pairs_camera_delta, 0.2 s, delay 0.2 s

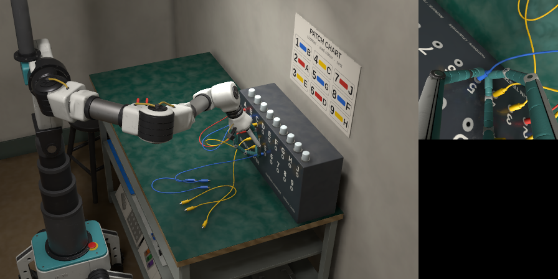R 171 52 2247, 40 70 60, -53 -36 77, 4, tips 0 -14 198, 3 4 196, -5 4 199. Base. Camera 1489, 0 -81 -59

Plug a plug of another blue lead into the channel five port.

position x=+7 y=-3 z=+0 rotation rx=+8.3 ry=-1.8 rz=+2.6 grip=+25 thumb thumb_x=+1 thumb_y=+24 thumb_z=-10 index index_x=-24 index_y=-16 index_z=-14 middle middle_x=+29 middle_y=-20 middle_z=-18 | base forward=+0 left=+0 turn_left=+0.0
